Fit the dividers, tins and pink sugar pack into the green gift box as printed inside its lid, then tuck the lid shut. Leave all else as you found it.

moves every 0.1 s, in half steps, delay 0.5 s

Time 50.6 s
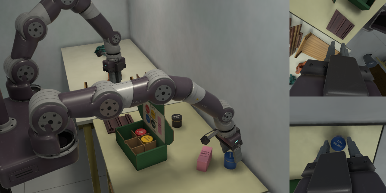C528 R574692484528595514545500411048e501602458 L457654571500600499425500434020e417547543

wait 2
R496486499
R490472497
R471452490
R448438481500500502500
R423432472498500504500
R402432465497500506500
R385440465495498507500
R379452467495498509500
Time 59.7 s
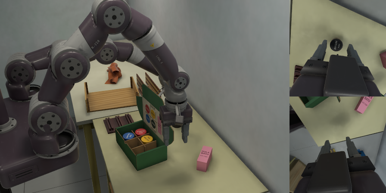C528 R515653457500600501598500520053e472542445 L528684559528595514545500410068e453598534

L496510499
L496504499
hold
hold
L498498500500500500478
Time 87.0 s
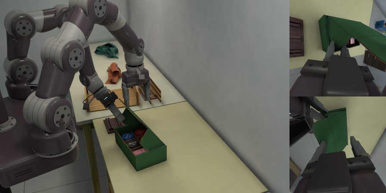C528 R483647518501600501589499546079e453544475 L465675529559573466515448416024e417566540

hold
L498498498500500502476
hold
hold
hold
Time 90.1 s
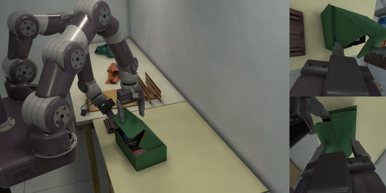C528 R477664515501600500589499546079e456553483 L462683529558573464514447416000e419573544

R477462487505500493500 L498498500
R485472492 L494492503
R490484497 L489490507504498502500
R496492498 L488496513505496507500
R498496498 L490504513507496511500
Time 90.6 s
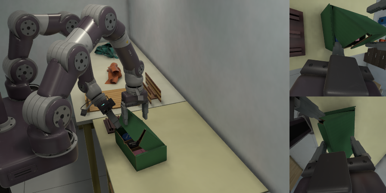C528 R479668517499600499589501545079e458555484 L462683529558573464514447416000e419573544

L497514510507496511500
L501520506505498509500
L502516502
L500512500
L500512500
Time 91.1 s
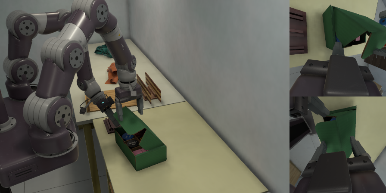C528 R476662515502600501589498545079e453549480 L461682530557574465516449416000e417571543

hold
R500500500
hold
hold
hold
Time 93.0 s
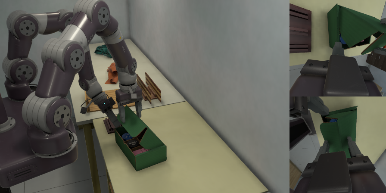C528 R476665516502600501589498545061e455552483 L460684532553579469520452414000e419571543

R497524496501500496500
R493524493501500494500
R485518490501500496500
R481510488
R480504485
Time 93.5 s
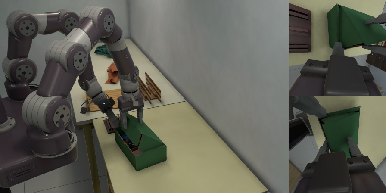C528 R477673517501600501590499545061e457558486 L460684532553579469520452415000e419571543

R474504485
R475506487
R481510490495498505500
R489508493
R495506495
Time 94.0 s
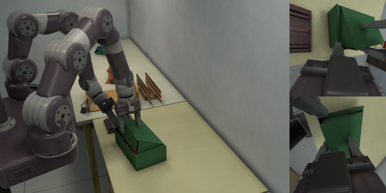C528 R475677516506600503590493544062e455559487 L460684532553579468520452415000e418571543

hold
hold
R497502496
hold
hold
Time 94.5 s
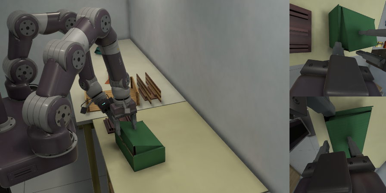C528 R470678514504600502590495544061e454559488 L460684532553579468520452415000e418571543

R495504495
R493508493498502504500
R491516493498504504500
R491520493498506504500
R491522491
R493522491498502504500
R495518493498502504500
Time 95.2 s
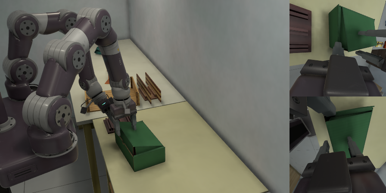C528 R470679514504600502590496544061e454559488 L460684532553579469520452415000e418571543

R497514496498502504500
R499510496
hold
R499504496498500502500
hold
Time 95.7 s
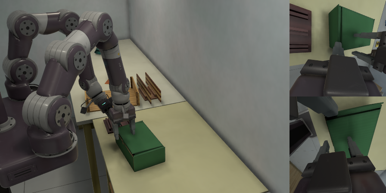C528 R468684513501600501591498541061e455562490 L460684532553579469520452415000e418571543

hold
R499494496 L500502500
R499482496 L498490500
R499458490e496464485 L494466503
R499438480500500500509 L485440508502498500540
R496428465 L472428515502498500540
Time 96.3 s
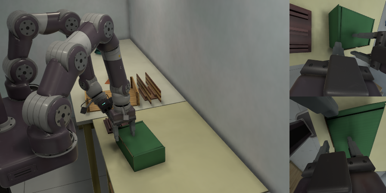C528 R468685513501600500591499541061e456564491 L460684532553579469520452415000e418571543

R496426455 L465424520500500500540
R498426455 L465426524500502500530
R497438459 L469438520
R499458474 L480458514500500500500
R500480486 L489480505
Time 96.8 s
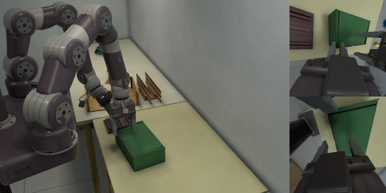C528 R468675510500600500591500541070e454556487 L458675534553580470522453414031e416564542

R499494494 L496494501
hold
L500498498
hold
hold
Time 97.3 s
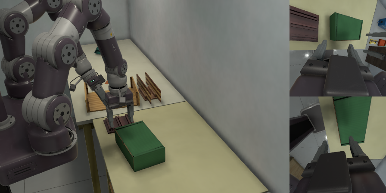C528 R467660500500600500591500541070e450542474 L451660540553580471522454414070e404549541

hold
R499498496 L499500496
hold
R499498496 L501498496
hold
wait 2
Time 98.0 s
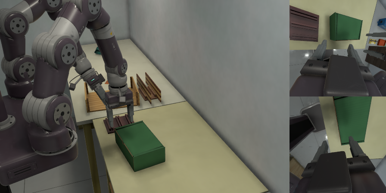C528 R467659500500600499591500541070e450541473 L450659540553580470521454414070e404548541

hold
hold
hold
hold
hold
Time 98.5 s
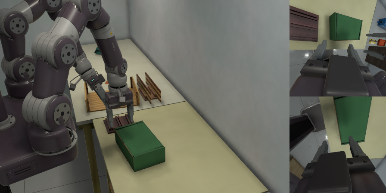C528 R467659500500600499591500541070e450541473 L451659539553580470521454414070e404548541

hold
hold
hold
hold
hold
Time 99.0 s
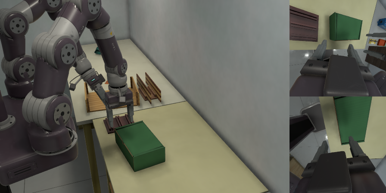C528 R467659500500600499591500541070e450541473 L451659539553580470521454414070e404548541

done
